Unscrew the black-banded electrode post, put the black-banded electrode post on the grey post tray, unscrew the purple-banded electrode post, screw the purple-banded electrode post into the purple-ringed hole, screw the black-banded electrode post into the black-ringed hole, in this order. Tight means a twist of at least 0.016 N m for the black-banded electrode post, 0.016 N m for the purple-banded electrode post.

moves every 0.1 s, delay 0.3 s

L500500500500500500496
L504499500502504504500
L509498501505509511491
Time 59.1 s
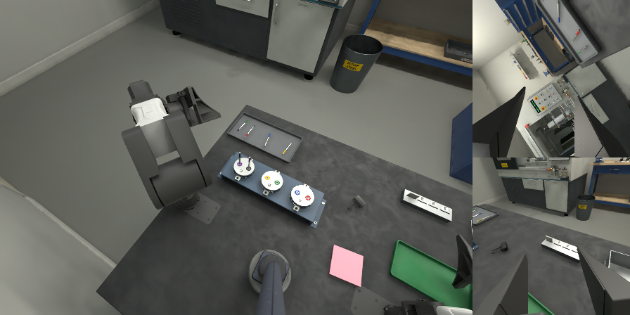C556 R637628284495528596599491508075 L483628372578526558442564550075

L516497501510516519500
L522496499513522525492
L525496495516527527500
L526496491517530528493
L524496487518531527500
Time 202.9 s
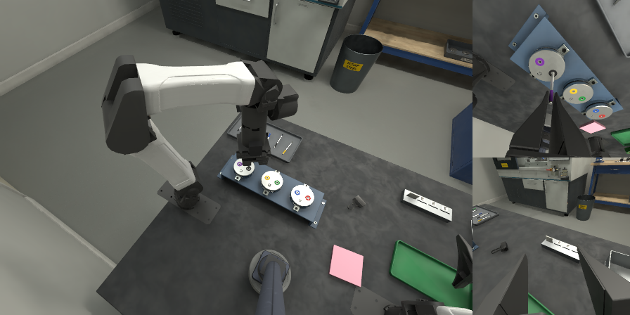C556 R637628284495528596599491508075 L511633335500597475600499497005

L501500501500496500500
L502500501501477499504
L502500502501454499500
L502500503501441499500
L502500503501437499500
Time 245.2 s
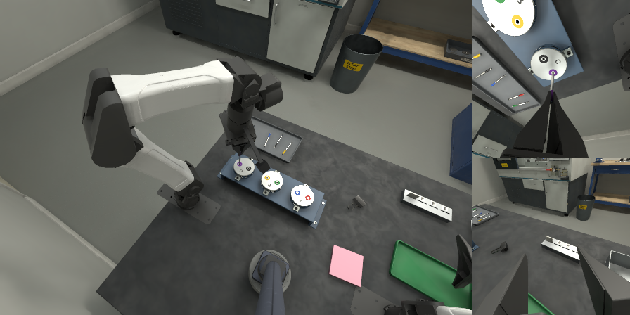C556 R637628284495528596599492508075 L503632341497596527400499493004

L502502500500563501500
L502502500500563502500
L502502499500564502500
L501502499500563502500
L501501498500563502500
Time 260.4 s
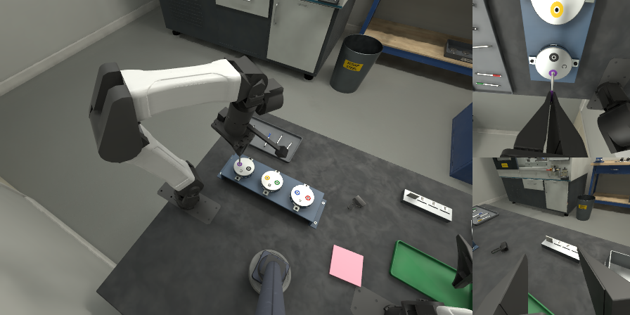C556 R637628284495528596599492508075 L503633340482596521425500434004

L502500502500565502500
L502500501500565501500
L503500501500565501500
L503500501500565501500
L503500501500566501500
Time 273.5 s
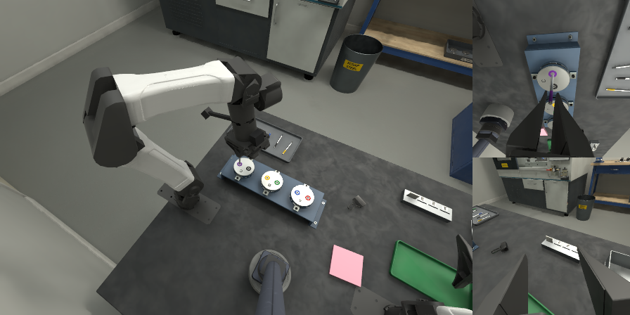C556 R637628284495528596599492508075 L505633340521597487561497579014

L500500502501434498500
L499500502501435499500
L499500502501436499500
L498500502500435498500
L498500501501435498500
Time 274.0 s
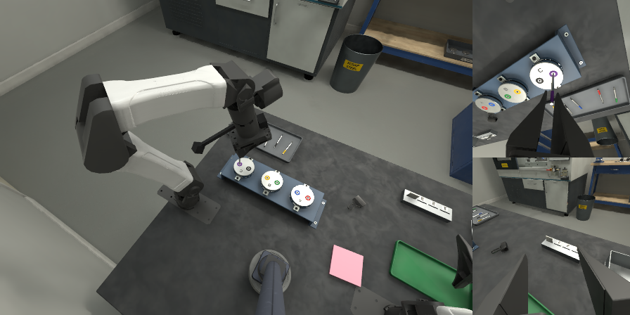C556 R637628284495528596599492508075 L504633340523596513460497591014

L498500500501436499500
L498499500501435499500
L498499499501436499500
L498500499501435499500
L498500499501435499500
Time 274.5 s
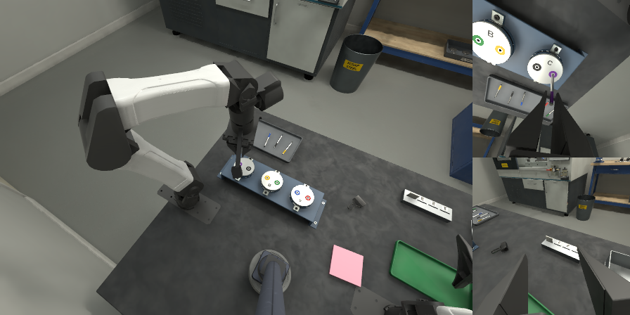C556 R637628284495528596599492508075 L503633340498596527400499498014

L498500499501449500496
L498500500501471500500
L500500500500490500497
L501499500500498500497
L500499499
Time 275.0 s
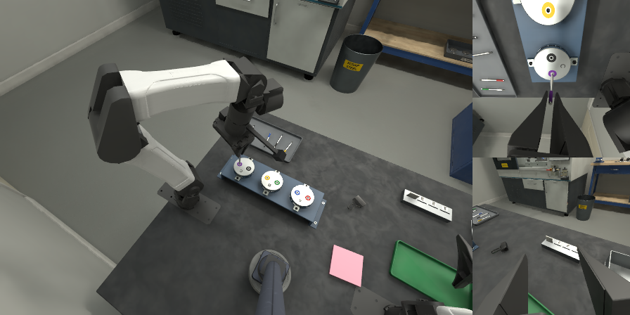C556 R637628284495528596599492508075 L503633340480596520429500429010

L500499499500499500497
hold
hold
L500500501500513500504
L500500502500536500500
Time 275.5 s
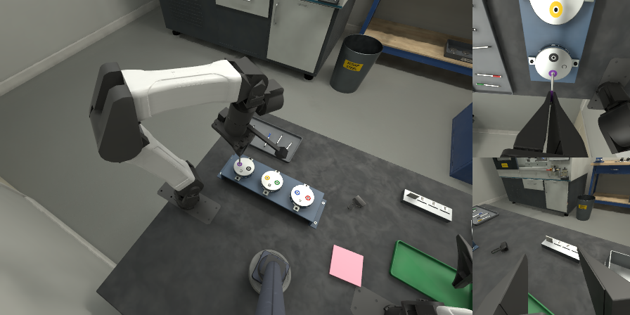C556 R637628284495528596599492508075 L503633340479596519431500428004

L500500502499554501500
L501500502499562501500
L502500502499564501500
L502500502500565501500
L503500501500566501500
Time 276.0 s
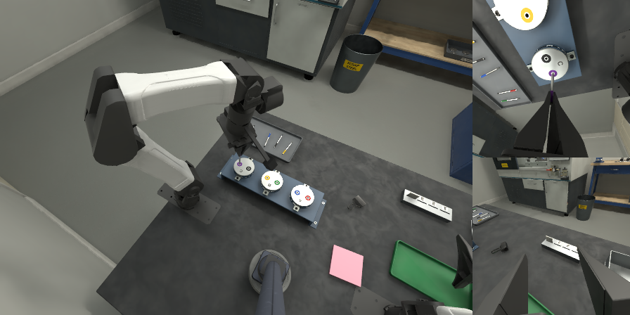C556 R637628284495528596599492508075 L503633341493596527402499479004

L503500501500565501500
L503500501500565501500
L504500501500566501500
L504500500500565501500
L503500499500565501500
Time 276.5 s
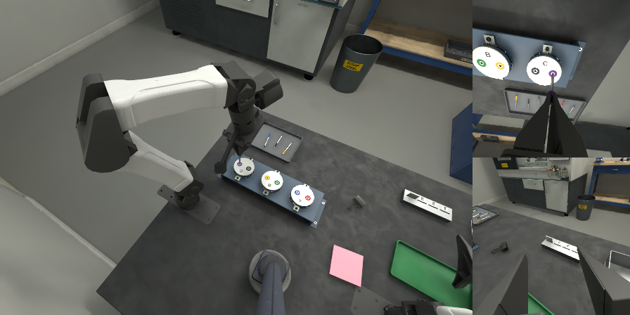C556 R637628284495528596599492508075 L504633341518596520434497575004

L502500499500566501500
L502500499500565500500
L501500498500565500500
L501500497500566500500
L500499497500566501500
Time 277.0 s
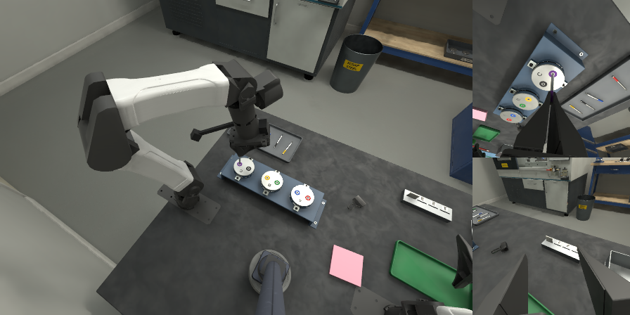C556 R637628284495528596599492508075 L505633340524597494534498594004

L499499498499565501500
L499499498499553501500
L500499498499529500500
L500499499
hold
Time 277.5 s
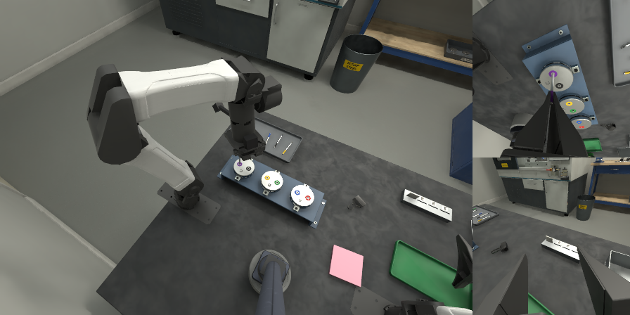C556 R637628284495528596599492508075 L504633339506597476598499519004

hold
L501499500500501500510
hold
hold
hold
L500500500500487499500
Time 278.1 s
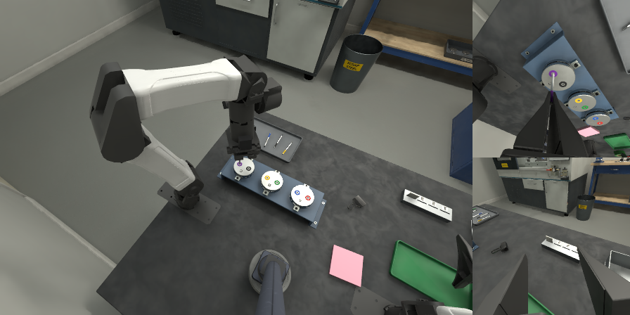C556 R637628284495528596599492508075 L504633339503597475599499510013

L501500501500464499500
L502500501500445499500
L502500501500437499500
L502500501500435498500
L501500501501435498500
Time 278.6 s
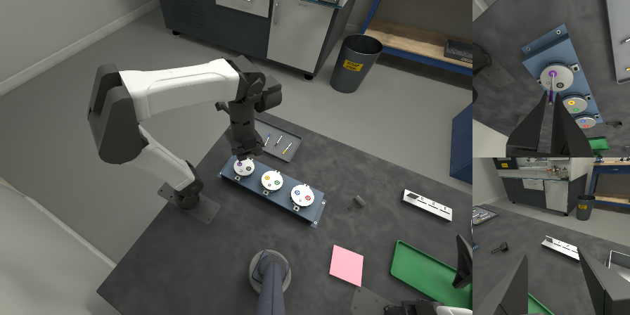C556 R637628284495528596599492508075 L505633340515597481583498556014

L501500502501436498500
L500500502500436498500
L500500503500435498500
L499500502500434498500
L499500502501434499500
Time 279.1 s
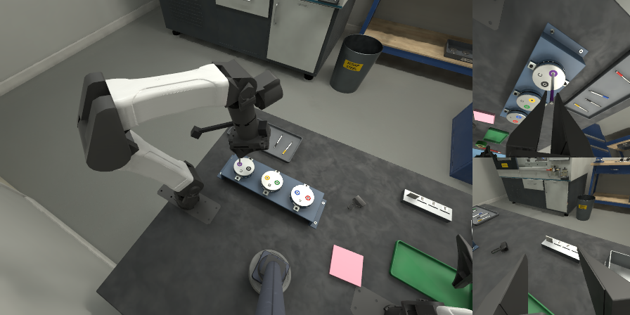C556 R637628284495528596599492508075 L505633340526597502502497600014

L498500501501435499500
L497500500501435499500
L497499500501436499500
L498499500501436499500
L498500500501435499500
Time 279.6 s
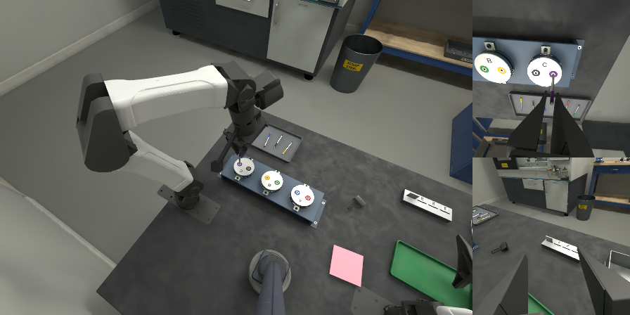C556 R637628284495528596599492508075 L504633341511596525413497549014

L498500499501435499500
L498500498501436499500
L498499499501448499496
L498499500501470500500
L500500500500490500497
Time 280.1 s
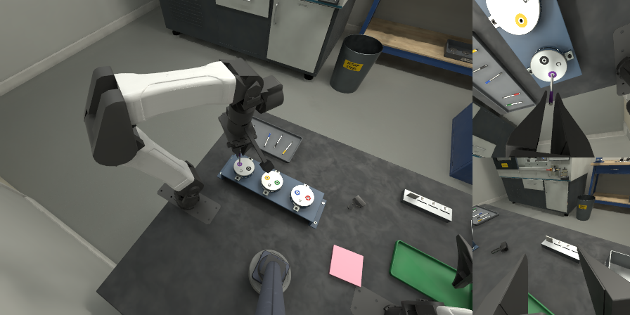C556 R637628284495528596599492508075 L503633340486596523414499449014

hold
L500500499500500500497
hold
L500500500500512500500
L500500502500535501500
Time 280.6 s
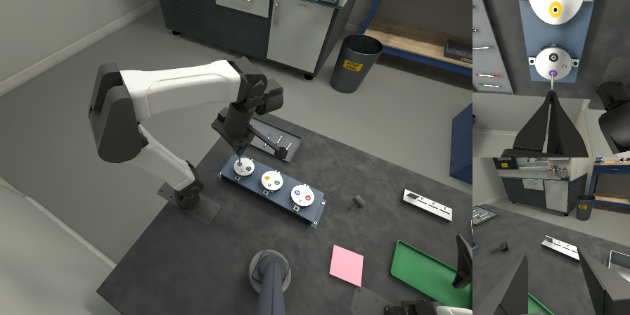C556 R637628284495528596599492508075 L503633340480596520430500428004

L500500502499554501500
L501500502499562502504
L502500502499564502500
L502500502500565501500
L502500501500565501500
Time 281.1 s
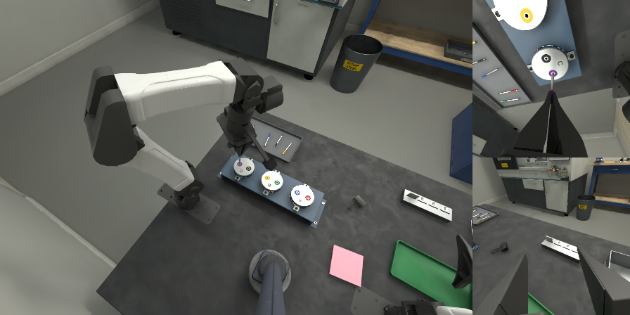C556 R637628284495528596599492508075 L503633341493596527402499478004

L503500501500565501500
L503500501500565501500
L503500500500566501500
L503500500500565501500
L502500499500565501500
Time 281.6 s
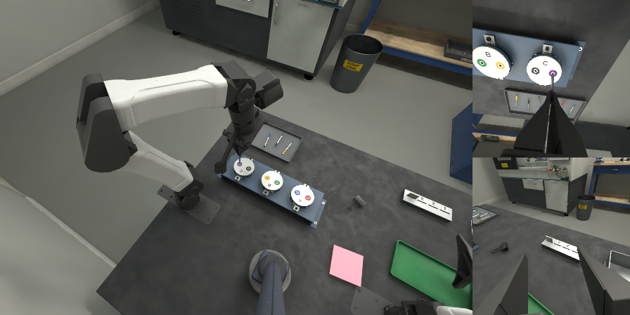C556 R637628284495528596599492508075 L504633341519596520434497575004

L502500499500565501504
L501500498500565501500
L501500498500566501500
L500500497499565501500
L500500497499565501500
